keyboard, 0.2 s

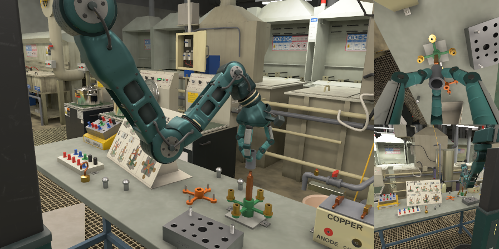R 191 290 823, 0 100 0, -100 0 -5, 23, tips 0 -19 151, 17 10 152, -18 10 151. Base. Camera 491, 0 24 97, 100 -1 0

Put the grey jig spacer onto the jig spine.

> d1 f9 x15
